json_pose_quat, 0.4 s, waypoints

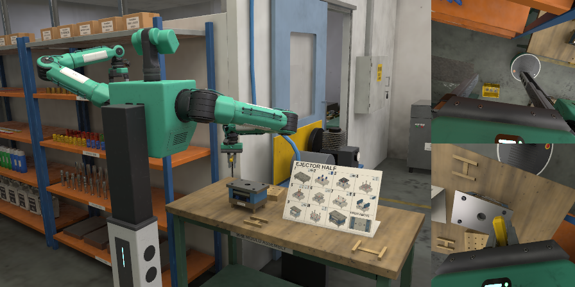R 503 -92 236, -3 -1 -100, -43 90 0, 15. L 301 504 642, 0 0 -100, 0 -100 0, 110. Base. Camera -1069 -1122 773, 79 57 -22, 58 -82 -4
{"right": {"position": [0.503, -0.092, 0.236], "rotation": [0.018, 0.220, -0.975, 0.003], "gripper": 0.015}, "left": {"position": [0.301, 0.504, 0.642], "rotation": [0.001, 1.000, 0.000, -0.001], "gripper": 0.110}, "base": [0.000, 0.000, 0.000]}

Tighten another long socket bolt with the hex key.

{"right": {"position": [0.499, -0.091, 0.222], "rotation": [0.020, 0.315, -0.949, 0.001], "gripper": 0.000}, "left": {"rotation": [0.001, 1.000, 0.000, 0.000]}, "base": [0.000, 0.001, -0.001]}
